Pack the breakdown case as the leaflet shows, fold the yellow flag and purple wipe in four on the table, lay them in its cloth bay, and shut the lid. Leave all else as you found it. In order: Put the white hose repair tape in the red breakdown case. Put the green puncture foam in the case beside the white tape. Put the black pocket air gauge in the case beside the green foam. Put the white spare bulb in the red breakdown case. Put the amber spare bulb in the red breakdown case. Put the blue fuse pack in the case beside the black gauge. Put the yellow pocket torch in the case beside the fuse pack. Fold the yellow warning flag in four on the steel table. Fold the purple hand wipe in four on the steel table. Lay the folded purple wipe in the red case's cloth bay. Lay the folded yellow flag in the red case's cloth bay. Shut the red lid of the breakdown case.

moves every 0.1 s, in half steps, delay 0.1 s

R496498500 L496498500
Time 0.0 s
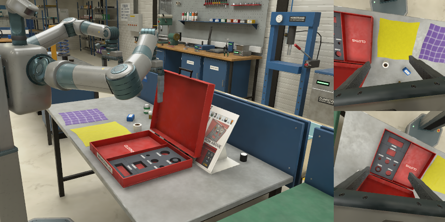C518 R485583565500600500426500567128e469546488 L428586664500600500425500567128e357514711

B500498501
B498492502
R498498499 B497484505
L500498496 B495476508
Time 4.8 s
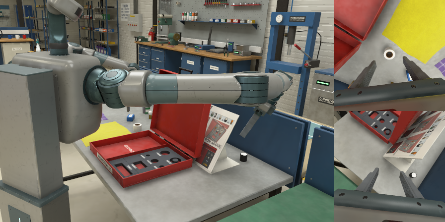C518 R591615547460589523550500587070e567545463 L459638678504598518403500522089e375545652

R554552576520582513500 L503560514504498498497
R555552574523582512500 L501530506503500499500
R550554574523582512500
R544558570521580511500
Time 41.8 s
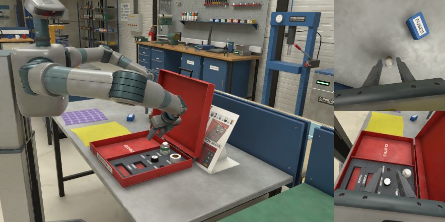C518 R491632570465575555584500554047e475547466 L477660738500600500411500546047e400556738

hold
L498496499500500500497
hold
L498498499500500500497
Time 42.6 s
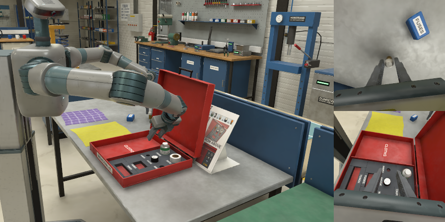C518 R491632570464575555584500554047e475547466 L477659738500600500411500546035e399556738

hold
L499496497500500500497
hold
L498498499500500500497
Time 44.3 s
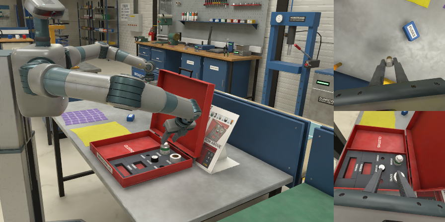C518 R510632558470575559589501545047e474550463 L476640734501600500412501547027e394550740

R588496439 L446462356494546506500
R546498468498508499500 L443484342494552506500
L445494336493560507500
L448498333492570509500
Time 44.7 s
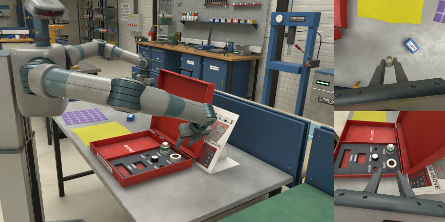C518 R524631549474575561592500539047e474552463 L468633711498600498427500568027e391546741

L455498330493576512500
R498500499 L462500330493576512500e592488466
L476500327494568510500e612484452
L489500328496554507500
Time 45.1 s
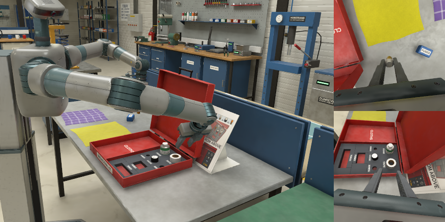C518 R525631549475575561592500538047e474551464 L462633684491600497461499592027e400545738

L505500329495536504500
L520500331497520501500
L531500333498512499500e637492402
L538500333498508499500e636492387
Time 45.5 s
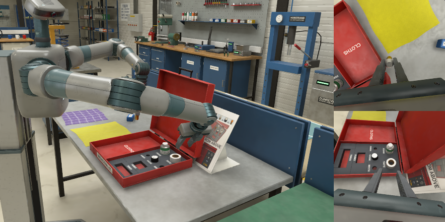C518 R525631548475575560592500538047e474552464 L463633656488599498481500598027e421543727

L542500335498508499500
L542500335499508497500
L543500336499508497500
L547500338498508496500e599508361
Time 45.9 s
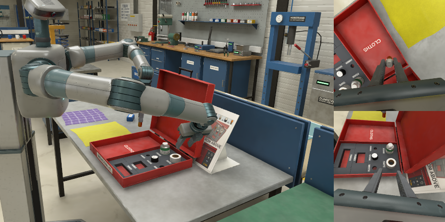C518 R525632548475575561592500538047e474552463 L471634629489599499485499599027e443542707

L551498339498512496500e588504355
L556498342497518493500
L562498343498522492500
L566496345499526490500
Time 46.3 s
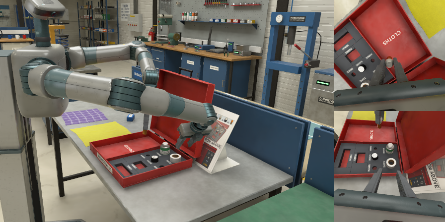C518 R525632548475575561592500538047e474551463 L480634602491600499493500600027e459543683

L569496348499526490500
L571498349497528489500
L571506349497528489500e525522346
L568518356497528489500e516526345
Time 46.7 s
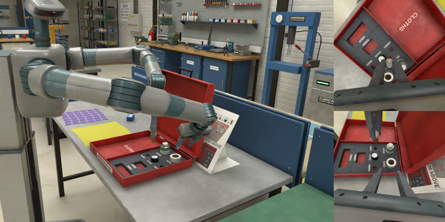C518 R525632548475575561592500538047e474551463 L492634576495600500508500600027e468545657

L555540381498522492500e508540366
L541562415498516492500
L526578450
L515582476
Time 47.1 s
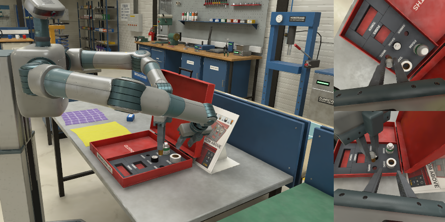C518 R525632548475575561592500538047e474551464 L500641556499600500521500598027e470551634

L507560493
hold
hold
hold
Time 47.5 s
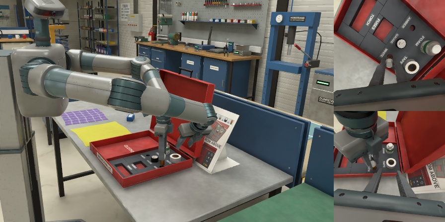C518 R525632548475575561592500538047e474551464 L502651554500600500521500598027e469558629

L498498503
hold
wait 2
R495496504 L497498505
L499498506
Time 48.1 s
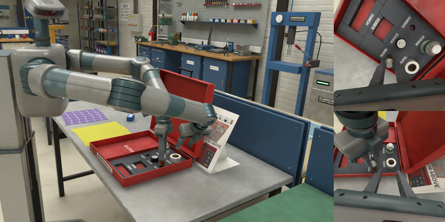C518 R525632548475575561592500538047e474551464 L502651554500600500521500598027e469558630

hold
R498498503
hold
hold
hold
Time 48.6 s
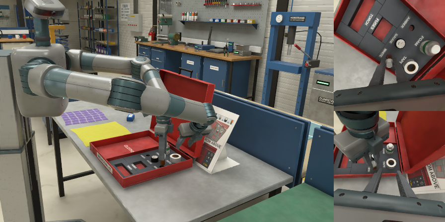C518 R525631549475575561592500538047e474551464 L502651555500600500521500598027e469558630

L494498501
L493502500
L493508500
L493510500
L494512501
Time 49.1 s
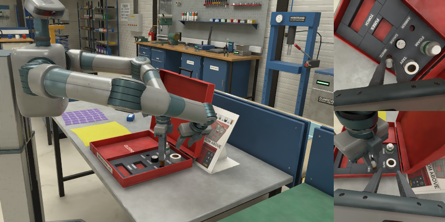C518 R525631549475575561592500538047e474551464 L502651554500600500521500598027e469559630

L496512502
L496512502
L496512502
L496512502
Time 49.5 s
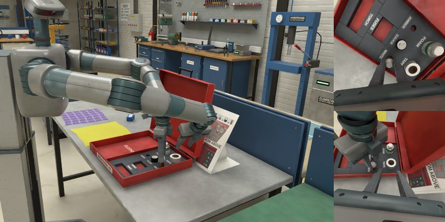C518 R525632549475575561592500538047e474551464 L501654554500600499521500598027e469560630

L496514502
L499514502
L499512502
L499510502
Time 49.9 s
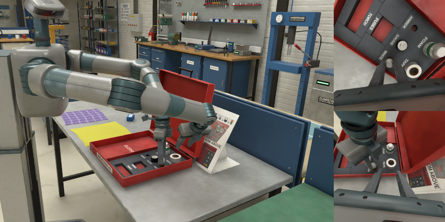C518 R525631549475575561592500538047e474551464 L501656554500600500521500598027e469562630

hold
hold
L497502501500500500512
hold
hold
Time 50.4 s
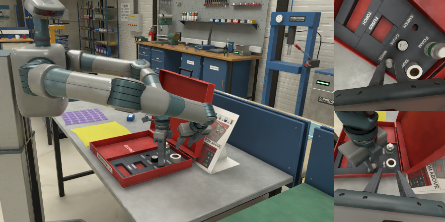C518 R524631549475575561592500538047e474551464 L501657554500600500521500598027e469563629

hold
hold
hold
L496494502
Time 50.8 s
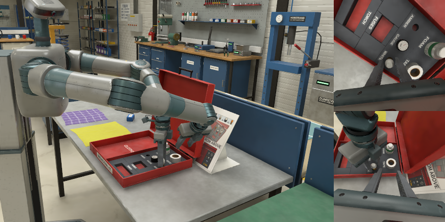C518 R525632549475575561592500538047e474551464 L501658554500600500521500598039e469563629

L496464502
L498426503
L497390508
L490372515500500500506
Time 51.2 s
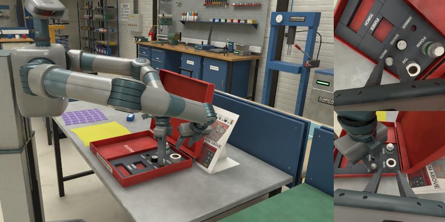C518 R525631549475575561592500538047e474551464 L501651554500600500521500598039e469560630

L473390551501498503500
L451424597500494507505
L432462635501490510500
L425484654501488510505e482476649
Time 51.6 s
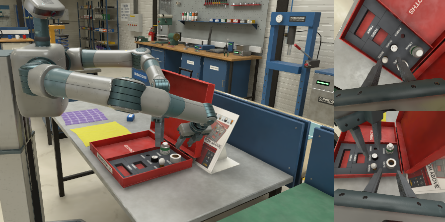C518 R524631548475575561592500538047e474551464 L497635564499600500520500598050e470548640

L419496659503488511500
L418500661503490511503
L423498662503490511500
L429498666502492508500e442494653
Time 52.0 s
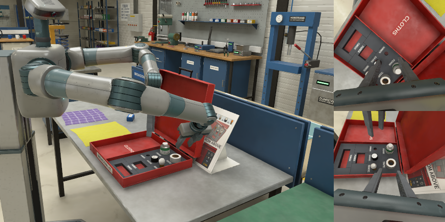C518 R525631549475575561592500538047e474551464 L484634590494600500513501599058e466544665

L437498668501492506500e431492652
L445500671502494501500e420490648
L452500671501496498500e408496648
L459498672e396500645
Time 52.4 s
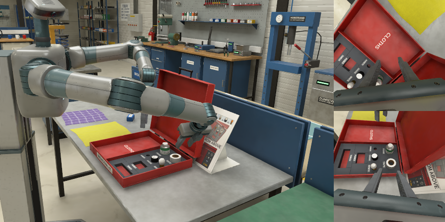C518 R525632549475575561592500538047e474551464 L475633617492600500509501600058e455542691

L461496672501498498500e387500635
L461498672500496496500e377504626
L462496670e368504618
L464496671500496496500e358506610
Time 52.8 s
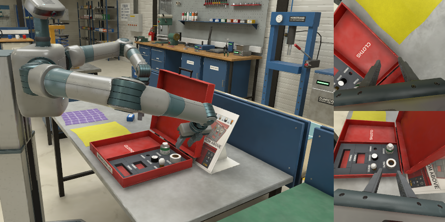C518 R525632549475575561592500538047e474551464 L469633645495600499507501600058e436542715

L481496670501498494500e366506591
L503498669501498491500
L538500663501498487500
L569500654502498482500
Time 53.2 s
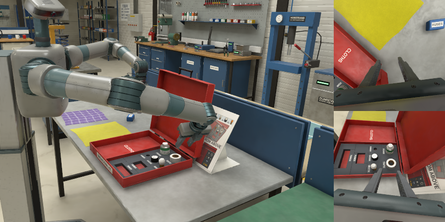C518 R524631549475575561592500538047e474552464 L467633674499600499506501600058e412543732

L600500638501496479500
L623500620502490478500e503506499
L647500594506474475500e542500482
L663500571508456472500
